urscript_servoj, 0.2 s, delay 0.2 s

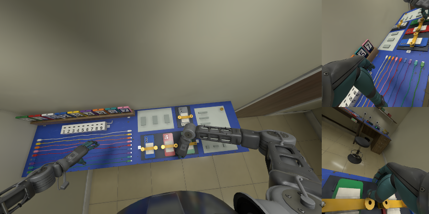R joints 31 49 -86 110 78 -68 -99, 182 -153 44, -1 0 -100, -89 46 1, 26, tips 24 30 123, 24 71 125, 6 71 125, -10 40 66. L joints 40 106 -99 125 -7 2 66, 251 414 155, 0 0 -100, -82 57 0, 96, tips 15 12 123, 21 -106 124, 4 -106 125, -13 -107 122. Torso joints 583. Base. Head -9 69. Camera 215 -9 863, 36 -6 -93, -15 -99 0
servoj([0.5350, 0.8637, -1.4978, 1.9144, 1.3588, -1.1846, -1.7233]) # right
rq_move(185) # right
set_thumb([0.024, 0.030, 0.123]) # right
set_index([0.024, 0.071, 0.125]) # right
set_middle([0.006, 0.071, 0.125]) # right
set_ring([-0.010, 0.040, 0.066]) # right
servoj([0.6968, 1.8579, -1.7350, 2.1749, -0.1289, 0.0312, 1.1501]) # left
rq_move(0) # left
set_thumb([0.015, 0.012, 0.123]) # left
set_index([0.021, -0.106, 0.124]) # left
set_middle([0.004, -0.106, 0.125]) # left
set_ring([-0.013, -0.107, 0.122]) # left
set_torso([0.583])
set_base([0.000, 0.000, 0.0000])
set_head([-0.1509, 1.1990])

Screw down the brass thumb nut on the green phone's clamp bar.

servoj([0.5566, 0.8508, -1.4782, 1.8729, 1.3902, -1.2073, -1.7623]) # right
rq_move(166) # right
set_thumb([0.009, 0.022, 0.124]) # right
set_index([0.024, 0.072, 0.125]) # right
set_middle([0.006, 0.072, 0.125]) # right
servoj([0.6978, 1.8561, -1.7356, 2.1757, -0.1286, 0.0297, 1.1504]) # left
set_base([0.000, 0.000, 0.0001])
set_head([-0.1528, 1.1991])
